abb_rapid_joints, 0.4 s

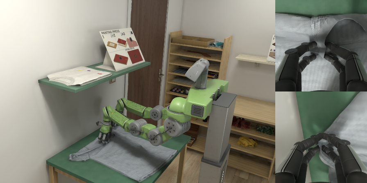R joints 0 51 14 33 155 86 -25, 794 -193 834, 42 0 -91, -91 0 -42, 0, tips 18 -2 147, 18 7 148, -18 6 148, -18 -8 148. L joints -15 45 29 24 35 -112 142, 688 41 829, 11 0 -99, 0 -100 0, 20, tips 19 18 146, 18 -18 147, -18 -20 146, -18 18 147. Torso joints 620. Base. Camera -359 1483 1854, 45 -83 -33, -87 -50 5
T_ROB_R: MoveAbsJ [-0.5,50.7,14.2,32.7,154.8,86.1,-24.6], vmax, fine, tool0;
T_ROB_R: g_MoveTo 0.0;
T_ROB_R: Set_thumb [18.3,-1.8,146.8];
T_ROB_R: Set_index [18.4,7.0,147.7];
T_ROB_R: Set_middle [-18.4,6.0,148.3];
T_ROB_R: Set_ring [-18.4,-7.9,148.3];
T_ROB_L: MoveAbsJ [-15.2,45.2,28.9,23.9,34.7,-111.9,141.5], vmax, fine, tool0;
T_ROB_L: g_MoveTo 20.1;
T_ROB_L: Set_thumb [18.7,18.2,146.3];
T_ROB_L: Set_index [18.4,-17.9,146.6];
T_ROB_L: Set_middle [-18.4,-19.8,146.3];
T_ROB_L: Set_ring [-18.4,17.8,146.5];
Set_torso [620.0];
Set_base [0.0,0.0,0.0];

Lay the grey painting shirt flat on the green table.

T_ROB_R: MoveAbsJ [-0.5,50.7,14.1,32.7,154.8,86.0,-24.5], vmax, fine, tool0;
T_ROB_R: g_MoveTo 0.4;
T_ROB_R: Set_thumb [18.3,30.2,123.6];
T_ROB_R: Set_index [18.4,-38.0,111.0];
T_ROB_R: Set_middle [-18.4,-41.0,109.8];
T_ROB_R: Set_ring [-18.4,39.3,110.6];
T_ROB_L: g_MoveTo 6.8;
T_ROB_L: Set_thumb [18.7,11.7,146.3];
T_ROB_L: Set_index [18.4,-10.2,146.7];
T_ROB_L: Set_middle [-18.4,-13.5,146.3];
T_ROB_L: Set_ring [-18.4,9.9,146.6];
Set_base [-0.1,0.0,0.0];
